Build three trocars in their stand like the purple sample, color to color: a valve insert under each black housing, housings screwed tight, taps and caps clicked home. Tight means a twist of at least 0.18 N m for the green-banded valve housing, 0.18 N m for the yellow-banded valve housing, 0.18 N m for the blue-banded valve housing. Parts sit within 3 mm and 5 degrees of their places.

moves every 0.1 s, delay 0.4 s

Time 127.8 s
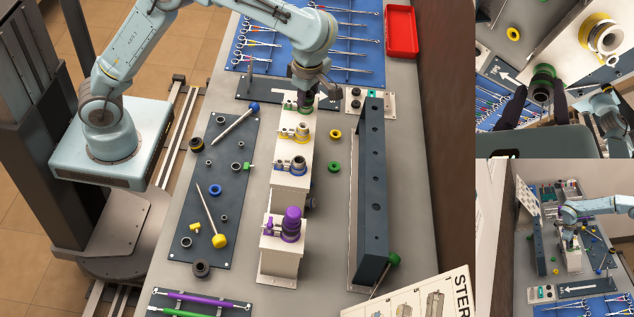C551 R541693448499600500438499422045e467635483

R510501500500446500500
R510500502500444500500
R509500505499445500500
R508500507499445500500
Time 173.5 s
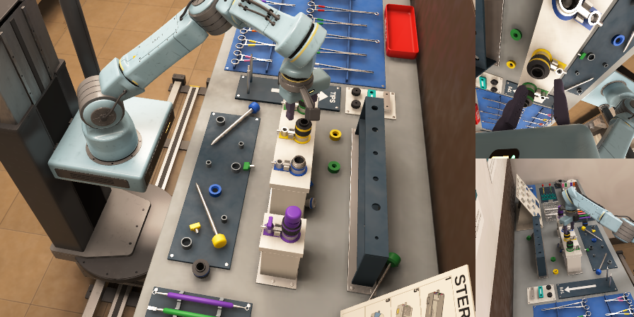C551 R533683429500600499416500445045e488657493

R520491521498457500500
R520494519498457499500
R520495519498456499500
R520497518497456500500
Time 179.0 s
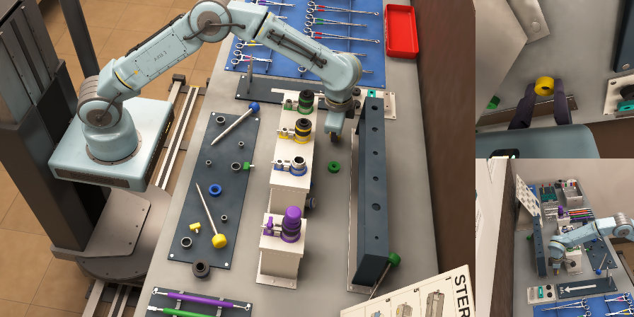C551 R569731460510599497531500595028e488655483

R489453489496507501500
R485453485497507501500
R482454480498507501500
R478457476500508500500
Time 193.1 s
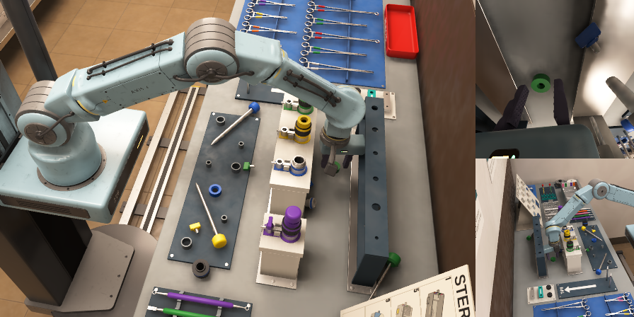C551 R557728428496600500400496500043e490633421

hold
R502501500500501499500
R504502500500502498460
R503502500500501499460
R501501500500500500460
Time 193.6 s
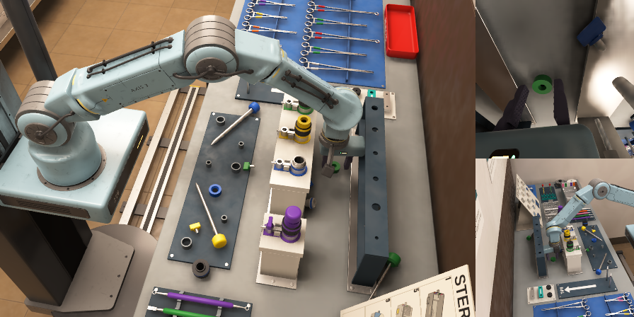C551 R558729429498600501400498503043e490632422

hold
hold
hold
hold
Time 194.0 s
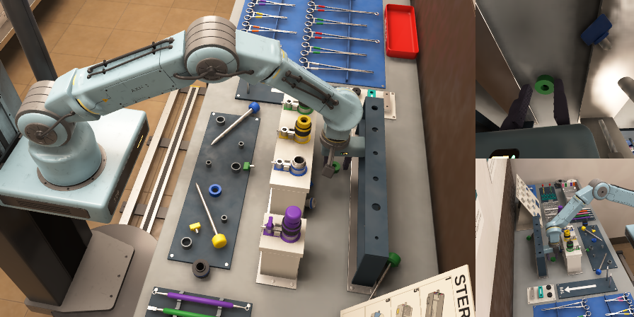C551 R559729429500600501400500505031e491633422

hold
R499498500500498502500
R497495499499495504500
R494489496498490509500
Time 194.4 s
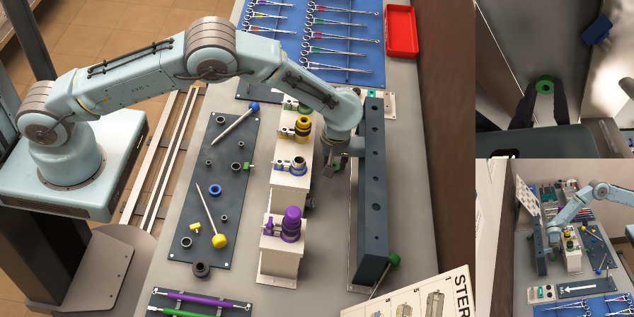C551 R559729429500600501400499505028e491633422

R490484494497484515500
R488481492496479519500
R486480491495476521500
R486477488493472521500
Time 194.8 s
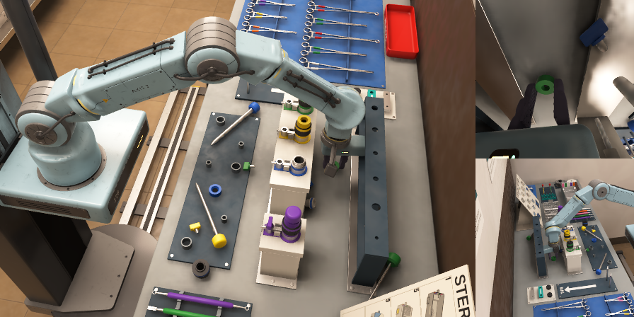C551 R558728428495600499400495499028e491633422

R487475485492468520500
R492472485493469514500
R498469487494472507500
R501467491497480501500
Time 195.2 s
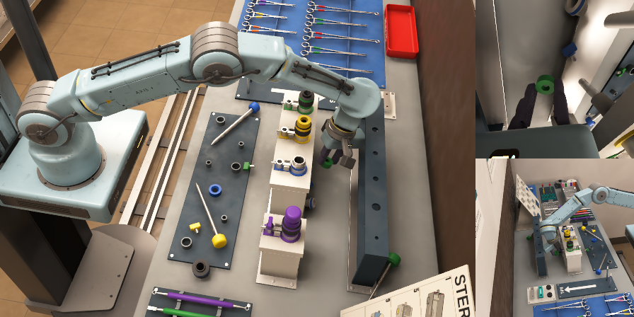C551 R553719425470594487411467468028e493637425

R502465495499489498500
R501467501500498496500
R500471508502504494500
R499471519504511489500
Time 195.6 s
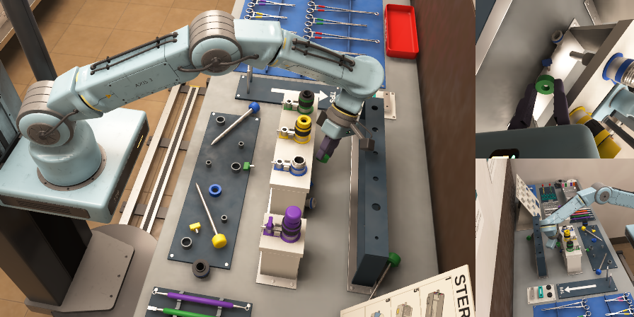C551 R550707419466586463439450439028e492635430

R498469528507517485500
R493471538510521482500
R487477543512524482500
R483484543513524485500
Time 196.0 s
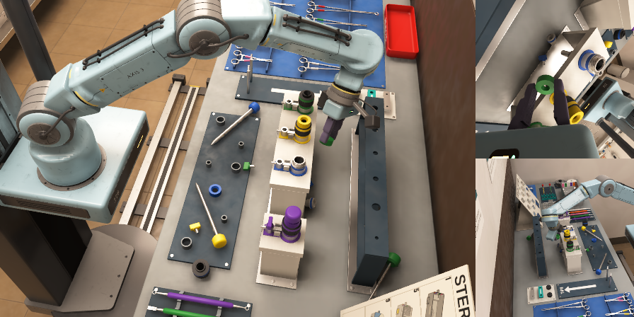C551 R551693421473589464436456438028e486626431

R482490540513521487500
R484497532510516491500
R487503524507511495500
R493507514504506498500
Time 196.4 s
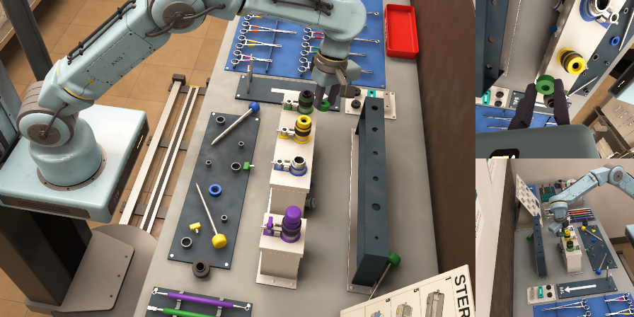C551 R547681437489598485410484459028e476611431

R497506505502502499500
hold
R501502500
R501501500
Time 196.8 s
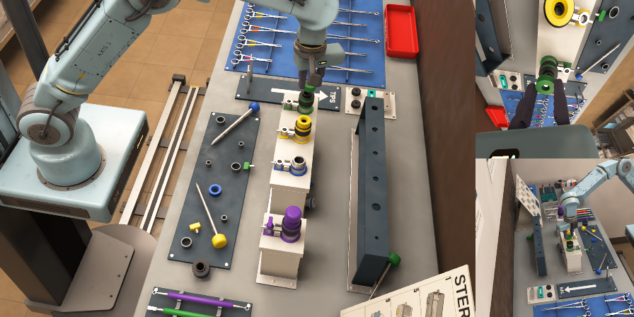C551 R540681450499600500402499478028e466601431

hold
hold
R500501499
R501502499
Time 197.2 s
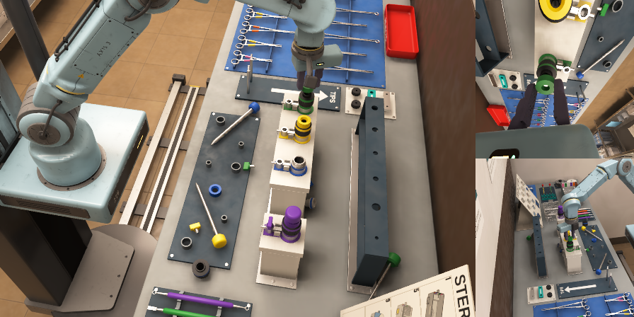C551 R540682451499600501402499479028e466601431

R501503499499500500500
R500505500
R500506500
R500506500
R500505500
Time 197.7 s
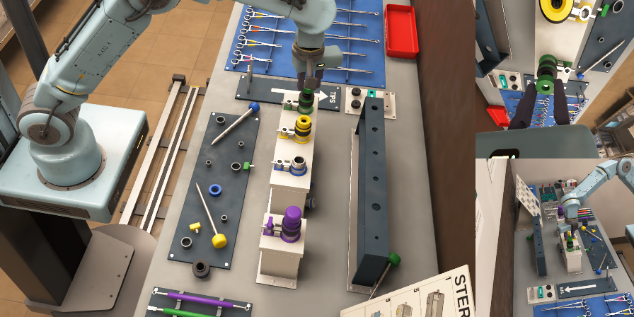C551 R540683451499600501402499479028e466601431

R500505500
R500505500
R500506500
R500506500
